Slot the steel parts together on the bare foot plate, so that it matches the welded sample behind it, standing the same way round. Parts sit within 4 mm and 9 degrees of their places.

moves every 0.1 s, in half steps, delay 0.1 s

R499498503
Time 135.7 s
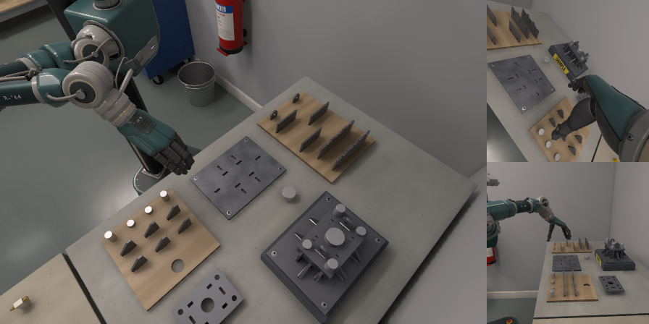C558 R450640343499600501593501462096t515488623i521606624m504606625r487607622l472604602e345593345

R499494503
R501484504e498486501
R501468504e500470500
R501454504e498458501
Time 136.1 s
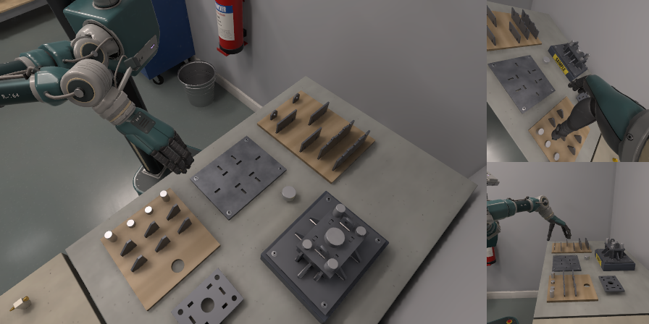C558 R450637343499600501593501462096t515488623i521606624m504606625r487607622l472604602e345590345

R499446503e498458501
R499448503e498458501
R501452502e497458499
R501454504e498456501
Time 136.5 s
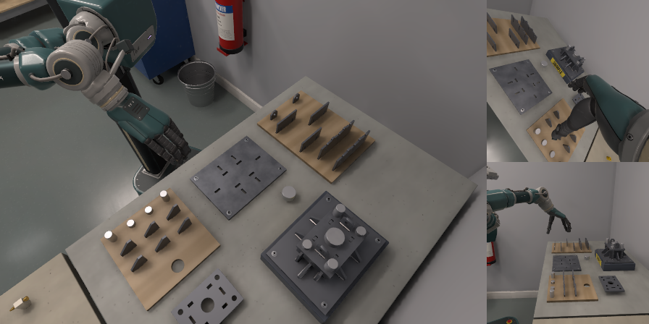C558 R450626343499600501593501462096t515488623i521606624m504606625r487607622l472604602e345581345

R501456504e498460501
R500462504e498464501
R499460503e497464499
R499454503e497458499
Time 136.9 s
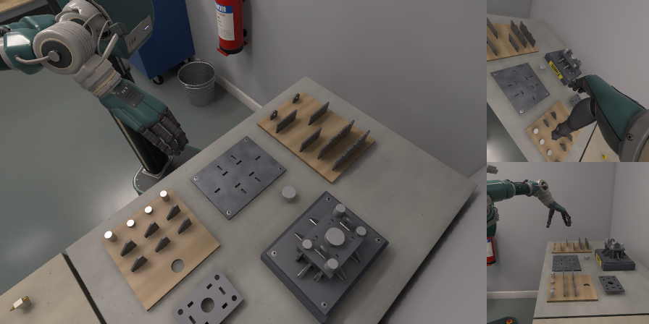C558 R450618343499600501593501462096t515488623i521606624m504606625r487607622l472604602e345573345

R501452502e498454501
R501458504e498458501
R500468504e497462499
R500480504e496474500
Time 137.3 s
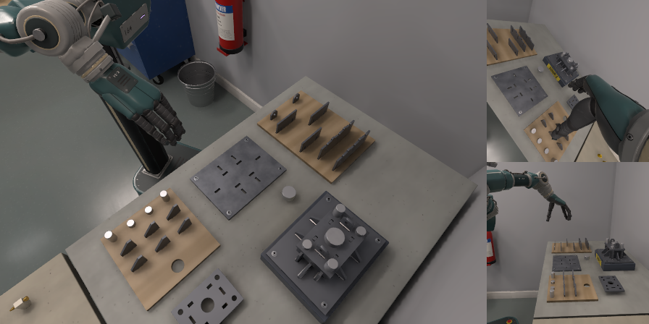C558 R450610343499600501593501462096t515488623i521606624m504606625r487607622l472604602e345564345

hold
hold
hold
hold
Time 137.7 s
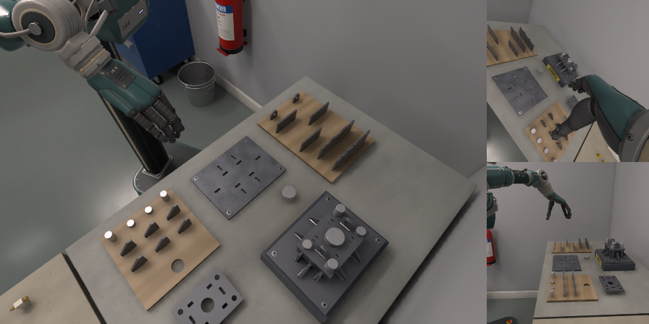C558 R450609343499600501593501462096t515488623i521606624m504606625r487607622l472604602e345563345

hold
B505502495
B516506483
B531510467
B542513456
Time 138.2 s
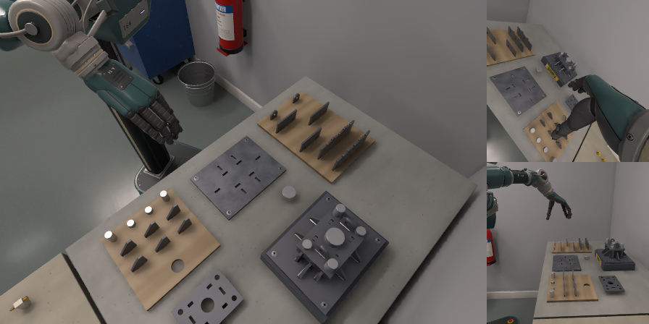C558 R449609340500600501591501458096t515488623i521606624m504606625r487607622l472604602e346562347

R511502500 B546514453
B542514458
B531510468
B515505483
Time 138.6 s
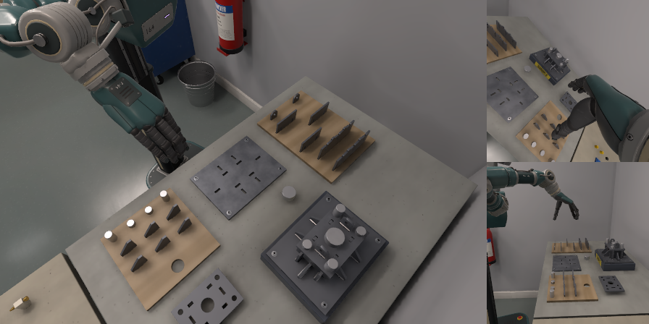C558 R455609331499600501585502448096t515488623i521606624m504606625r487607622l472604602e351563350

hold
hold
hold
hold
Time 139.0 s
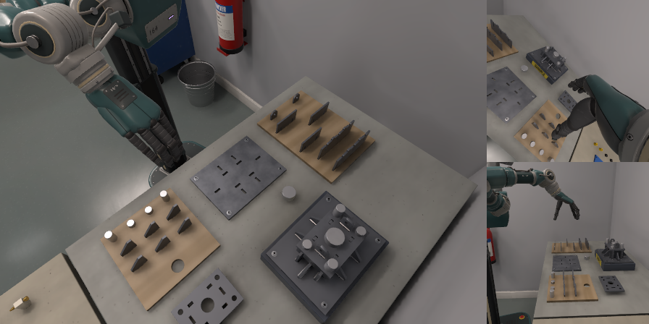C558 R453609331500600501585501447096t515488623i521606624m504606625r487607622l472604602e350562351

hold
hold
hold
hold
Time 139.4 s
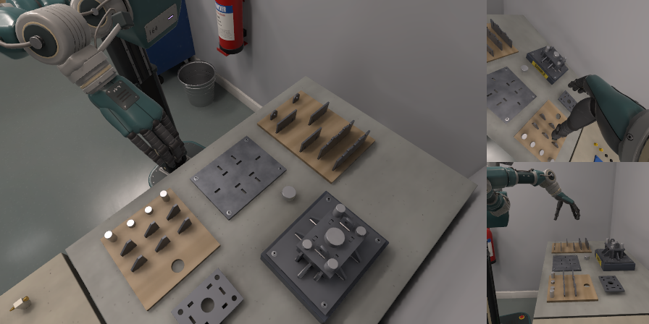C558 R454609331499600501585501447096t515488623i521606624m504606625r487607622l472604602e351562351

hold
R501498502
R506498498497498497500
R511496494493496494500
R517492487489492489500
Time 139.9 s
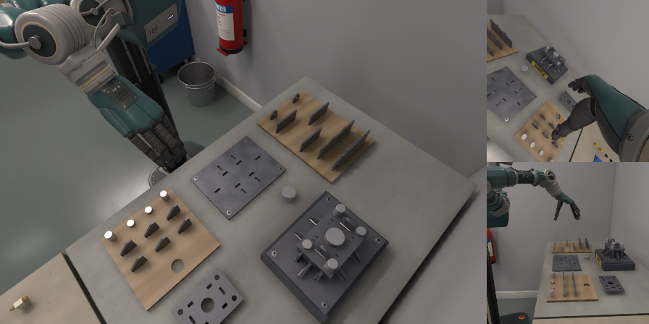C558 R454609330500600500585499448096t515488623i521606624m504606625r487607622l472604602e351563350

R523488481485490484500
R529484474481488479500
R534480470476484477500
R539476468473482474500
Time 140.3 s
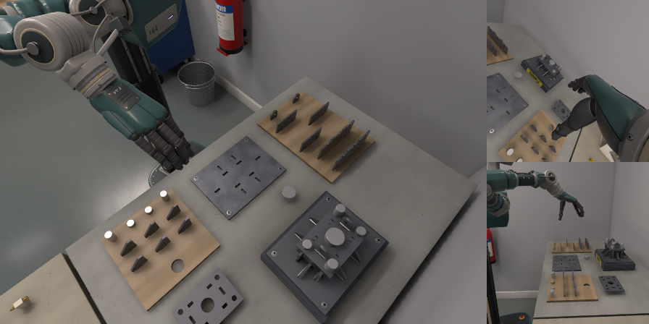C558 R460607325512599490588484455096t515488623i521606624m504606625r487607622l472604602e350567349

R543472467468480472500
R546468468462478467500e496536491
R549462471458474467500e498540488
R551456476454472464500e503540486
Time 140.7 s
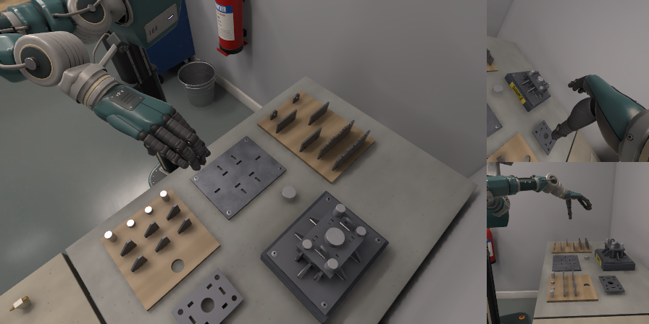C558 R469601317535589471587458475096t515488623i521606624m504606625r487607622l472604602e350575347

R551454483450470463500e505540485
R551456493447468462500e509542484
R552458506443466464500
R551464521442462466500
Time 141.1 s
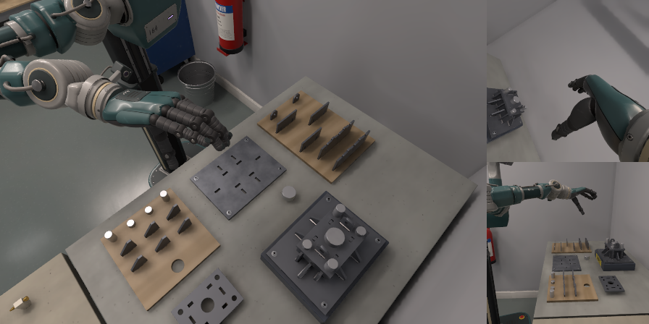C558 R481591313562564455575435513096t515488623i521606624m504606625r487607622l472604602e353583343

R549474539441458469500
R547490557440452471500e531538473
R543506574440448476500e538538475
R536526589440442482500e542534475
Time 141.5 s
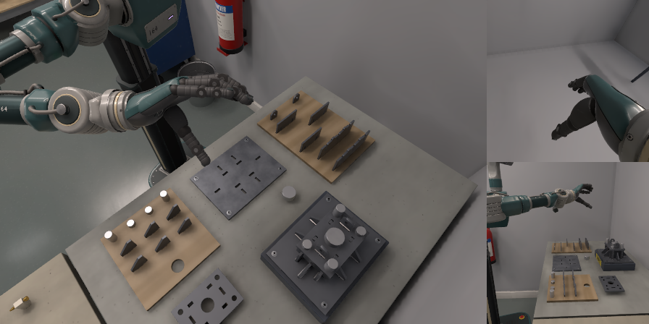C558 R492585321586529459550437560096t515488623i521606624m504606625r487607622l472604602e359591338

R529548600440438489500
R520570608438434496500
R507594609437432503500e555528475
R493610599438428511500
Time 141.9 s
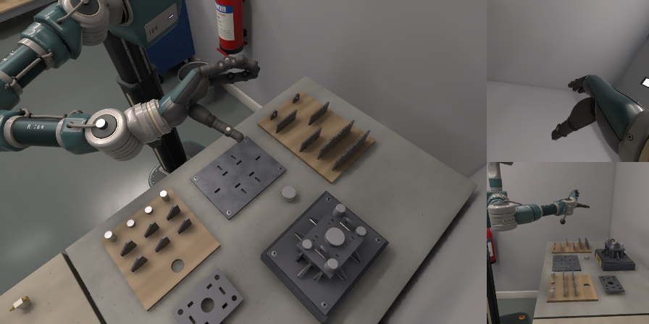C558 R498595342599511492511468594096t515488623i521606624m504606625r487607622l472604602e369598333

R478622588438428517500e558502478
R462636570440428527500e558482478
R448636548440428533500e559470480
R434634523440430540500e562476483
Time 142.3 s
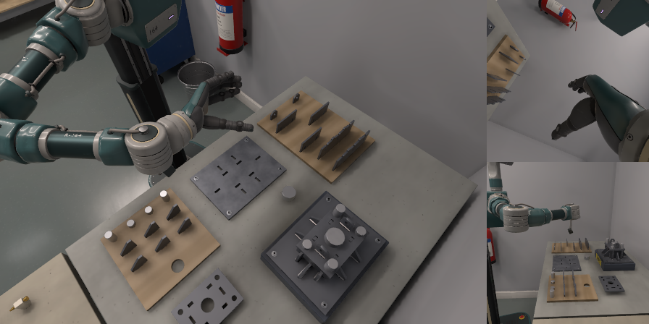C558 R492622360590529533463508593096t515488623i521606624m504606625r487607622l472604602e381596329

R425626499440434546500e563478485
R420610475441442552500
R422586457444450555500
R427560449450460553500
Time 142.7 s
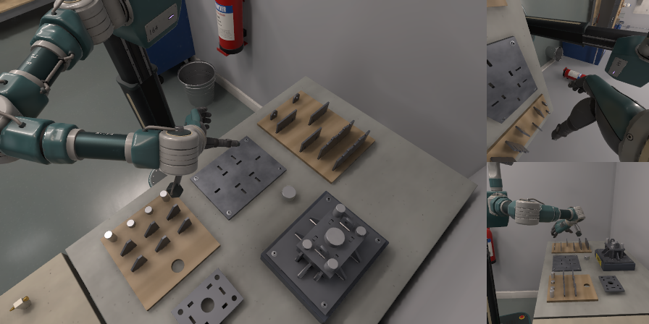C558 R475648358555569547423521560096t515488623i521606624m504606625r487607622l472604602e392593326

R434538446454470547500
R442520447456476542500e541446501
R449508449459482539500e542428503
R457494450462486536500e536436505
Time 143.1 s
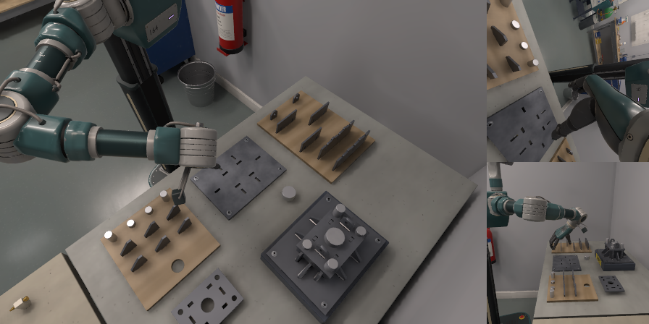C558 R462656347524591533409510539096t515488623i521606624m504606625r487607622l472604602e398589326

R462492457468490529500e527462505
R468490461472492523500e517474504
R473488468477494519500e514482503
R480486475482496515500e514484503
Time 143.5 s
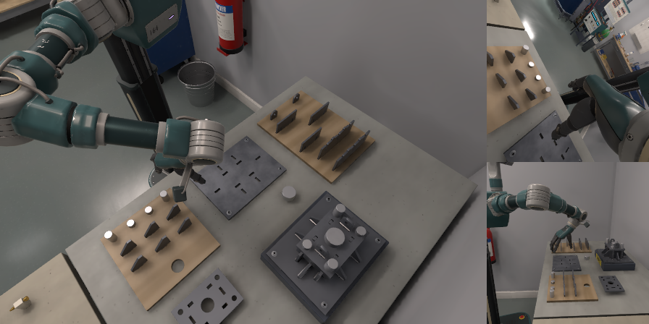C558 R453655335500600510405497530096t515488623i521606624m504606625r487607622l472604602e404578327

R487490483487498511500
R493492492492498507500
R496498500495500504500
R499498503498500501500
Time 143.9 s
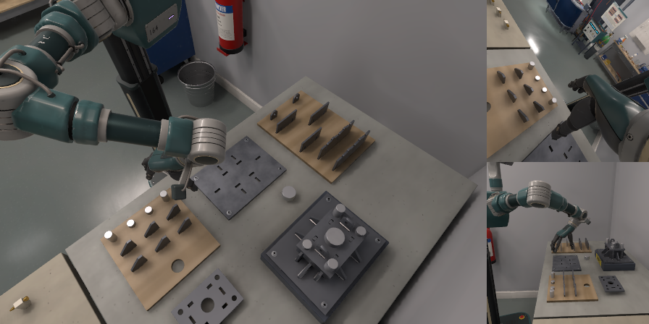C558 R450653331493600502404492528096t515488623i521606624m504606625r487607622l472604602e405576327

hold
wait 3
R498498507
hold
hold
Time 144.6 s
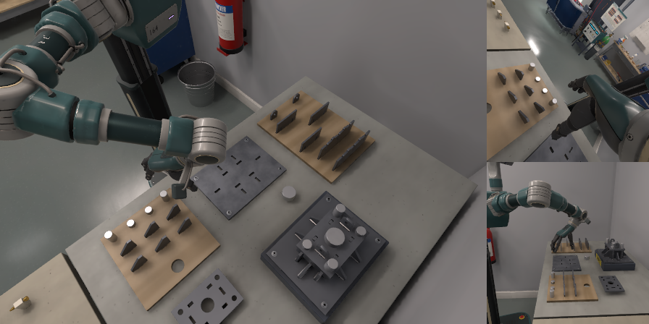C558 R450653332493600502404492528096t515488623i521606624m504606625r487607622l472604602e405576327

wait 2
Ri501500500r500494501l500499501
Ri502500500m501500500r500467498l502482507
Ri502500500m502500500r502439474l505451500
Rr502447453l507438474
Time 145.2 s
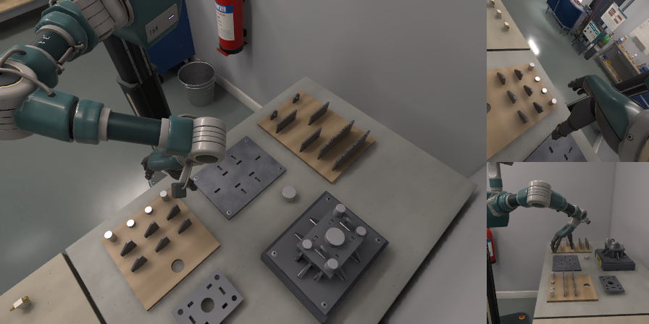C558 R450653332493600502404493528096t515488623i523605624m505606625r487582621l473592608e405576327

Rr504472453l505459452
Rr502494475l503486463
Rr500499493l500502483
Rr500500495l501501494
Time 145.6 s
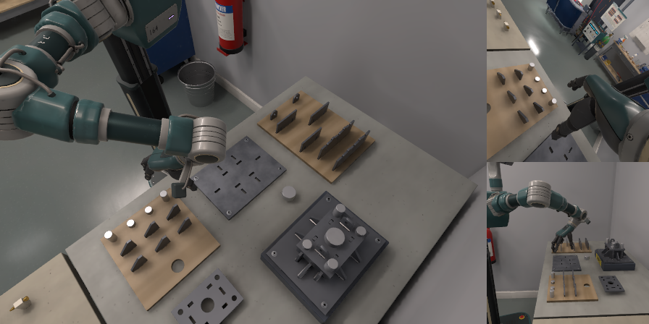C558 R450653332493600502404492528096t515488623i523606624m506606625r490540571l478538564e405576327

R496496500500502500500t500505501i500492501m500495500
R486494492502506499500t500510501i500486501m500489500
R469500475504512499500t500511501i501486500m500488500r500501499
R446514452507522497500t500513500i501489500m500488500
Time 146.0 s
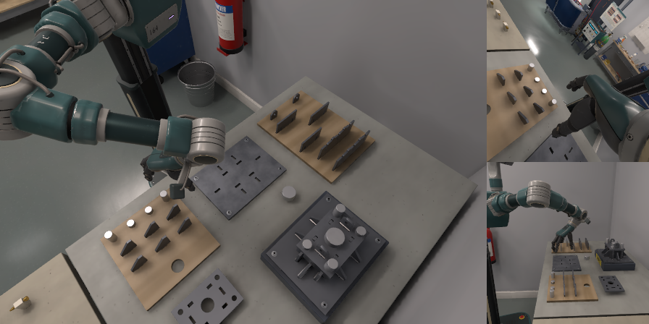C558 R448652331493600503405492531086t515495624i523594625m506598625r490540567l479539559e401577327

R425532432511532496500t500512500i500488500m500488500
R413548422513536495500t500512500i500487500m500488500
R407560420512538493500t500513500i500488500m500488500
R408564421512538493500t500511500i500488500m500488500
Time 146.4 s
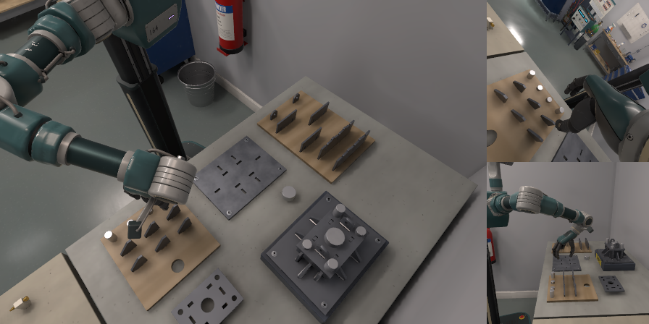C558 R434660317498599512414492550055t515511624i524578625m506583625r490540566l479539559e387585328

R415564429510536492500t500510500i500495500m500488500e465544503
R428562440508530493500t500509500i500495500m501493500e484536502
R447552456504522494500t500503500i500497500m501495500e499526498
R469538473501512497500t500503500m500497500e509516496
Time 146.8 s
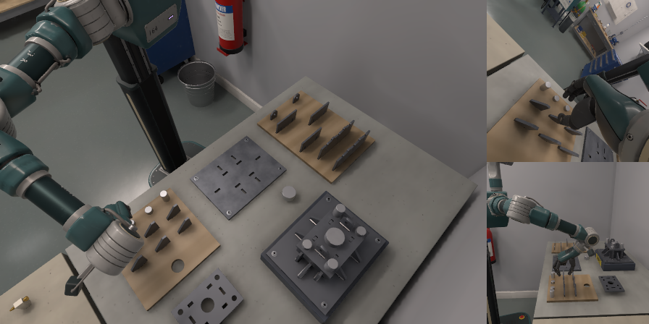C558 R418673303507598519427491568031t515523624i524569625m506570625r490540567l479539559e382592328

R486524490
R496510500500502500500t500510498i499495499m500496498r500500498l500501499
Rt500501500i500499500m500499500r500500499l500501500
Rt500500501i500501500
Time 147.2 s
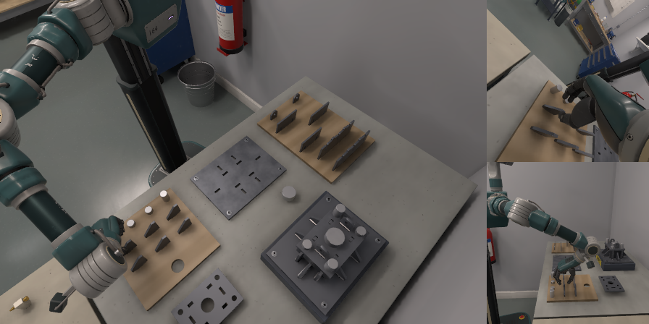C558 R415677301508598520430492571022t515529624i523565625m506566624r490540566l479539559e383593328

Rt500497501r500500501l500499501
hold
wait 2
R500512504t500506500i500496500m500495500
R500526504
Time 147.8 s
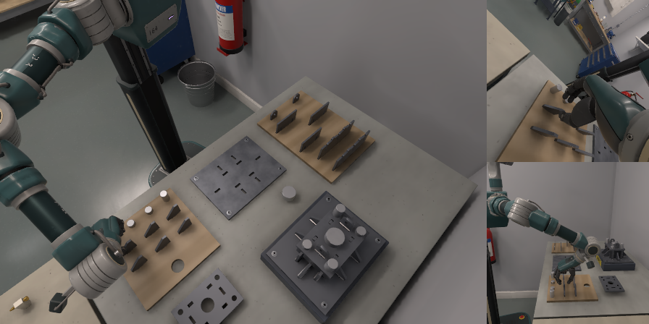C558 R415677300508598520430492571026t515526625i524567625m506567625r490540566l479539560e383593328

R500542504t500506500i500495500m500495500e520524497
R501548504t500505500i500495500m500495500
R500544504t500505500i500495500m500495500
R500530504t500505500i500495500m500495500
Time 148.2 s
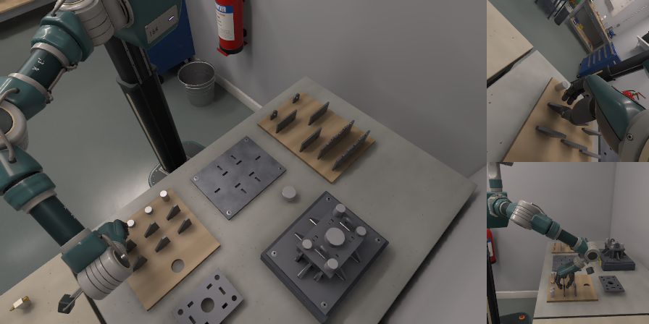C558 R415686301508598520430491571011t515534625i524560625m506559626r490540566l479539560e388598327

R497516503t500505500i500495500m500494500
Rt500505500i500495500m500494500
Rt500500499i500495500m500500499
Rt501510497i499497499m500495498
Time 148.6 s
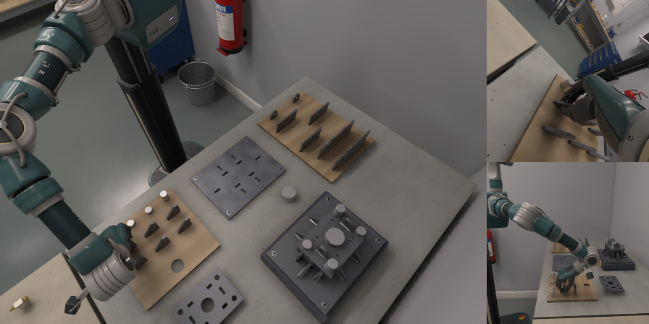C558 R415689301508598520430492571003t515537625i524555626m506555627r490540566l479539560e388598327

Rt503525490i497490496m499488494r500500497l500501498
R501496504t505538481i496484492m498482490l501500497
R500488504t505540477i496481490m498480488r500500497l501500497
R500478504i496480490r500500497l501500497
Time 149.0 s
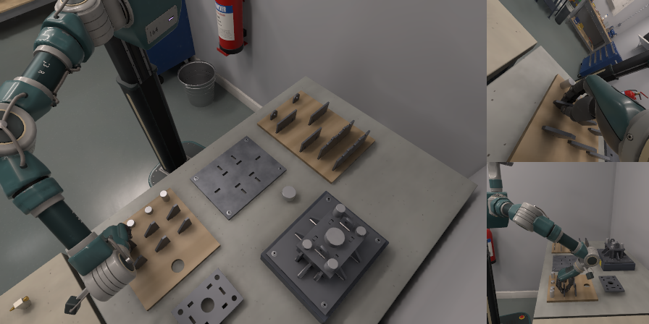C558 R415689301508598520430492571000t515540624i523555626m507554626r490540564l479539558e388598327

R502464506t505539478r500500497
R511452513m498479487r500500497l500500498
R536440533i494482491r500500497l500500498
R564434555
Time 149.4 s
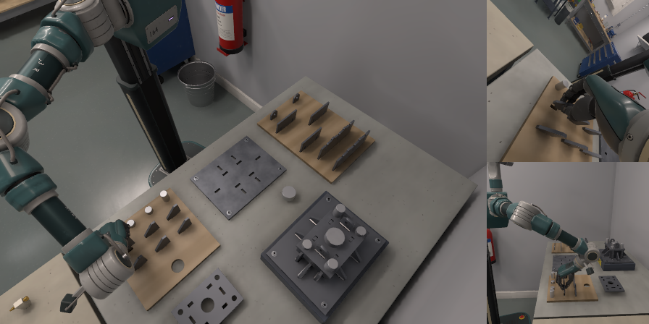C558 R417682302508598519430492571000t515540624i525554625m507554626r491540560l479539555e384595328

R588444574r500501497l500501498
R599460586
R607478590t507540477i491485492e550488492
R608488592r499501499l500501499e561490492
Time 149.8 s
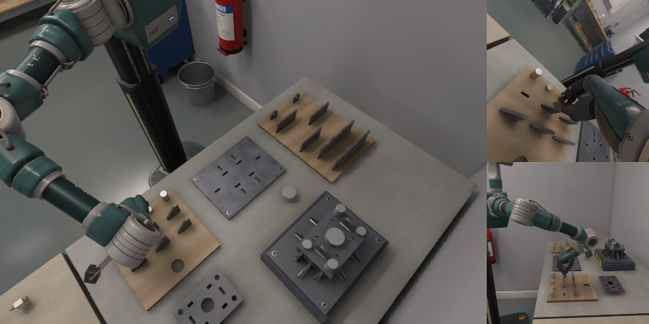C558 R435672316508598519430492571000t514539624i528552624m507555626r491541557l479540552e389593327

R608500592e576496492
R608510592t508540477i493483491r499501499l500501499e586504495
R605524591
R601536586
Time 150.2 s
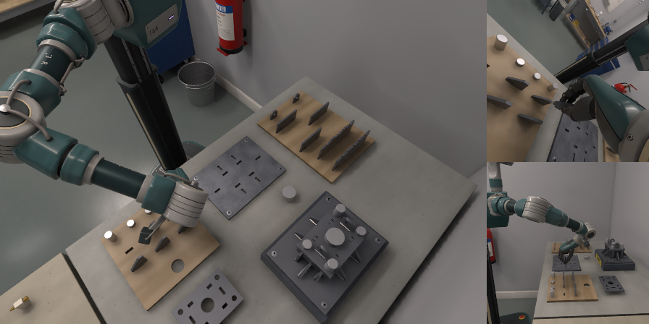C558 R454672332508598519430492571000t514540624i525553625m507555626r490542556l478541551e401592326

R583550571501500497500
R563556553
R534552532t505539478i499479490m498482489r500501500
R515538516
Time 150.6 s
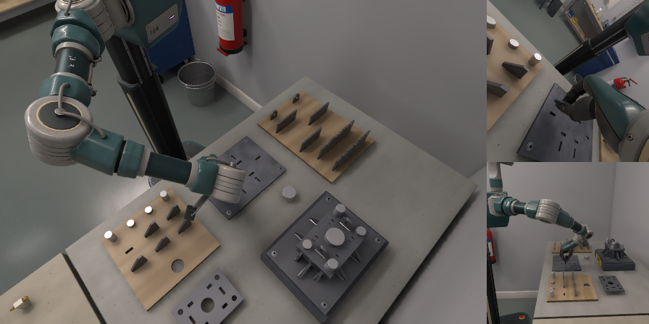C558 R471681346508598519430492571000t517540624i520555625m507552625r490542556l478541551e418597327

R502520506
hold
hold
Rt503539477
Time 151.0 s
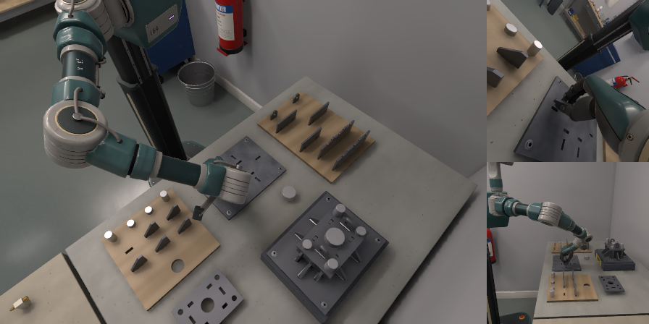C558 R473686347508598519430492571000t517539625i523555625m506552625r490543556l478541551e421599328

hold
hold
hold
R499500503497494499500
R501500502497488497500
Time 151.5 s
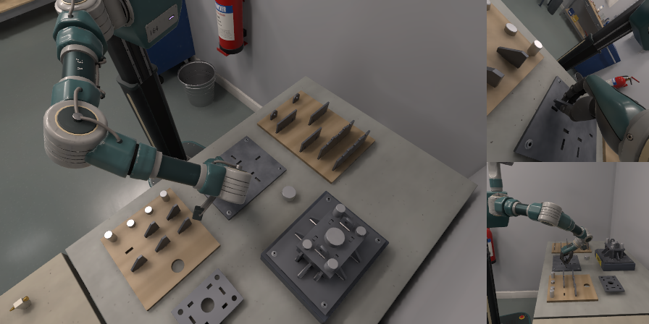C558 R473686347509598519429493570000t517540624i523555625m506552625r490543556l478541551e421599328

R503500501494482496500t502539478
R503498501492480497500
R501498502492482497500
R501498502494486496500
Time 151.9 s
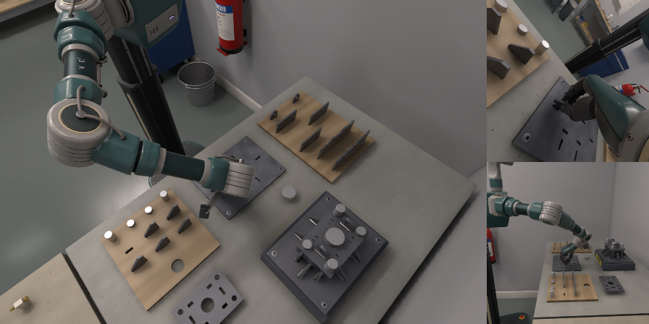C558 R474687347509598516421497561000t517540624i523555625m506552625r490543556l478541551e423598328

hold
hold
hold
Rt501539478i496480490m498483489
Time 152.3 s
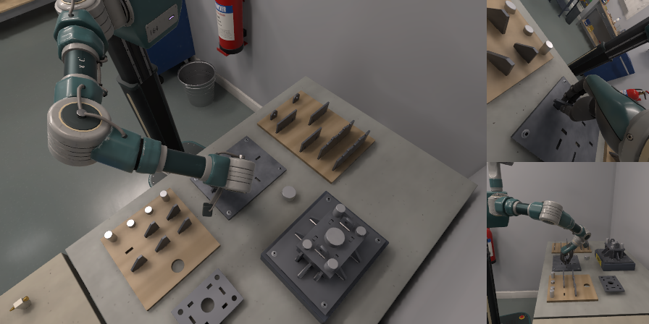C558 R474687347509598515419499558000t517540624i523555625m506552625r490543556l478541551e423598328

hold
hold
R500500500i494483492m497480488
R500502500503502501500
